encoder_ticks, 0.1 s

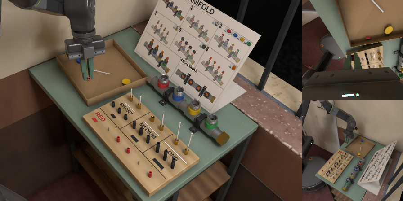R joints -18 50 76 -6 67 -32, 573 74 122, -19 -16 -97, 79 -61 -5, 8. Torso joints 471. Base. Camera -67 -443 855, 63 29 -72, 47 -88 7
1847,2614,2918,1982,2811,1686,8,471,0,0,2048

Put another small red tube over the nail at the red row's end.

1861,2625,2945,1922,2866,1715,0,471,0,0,2048
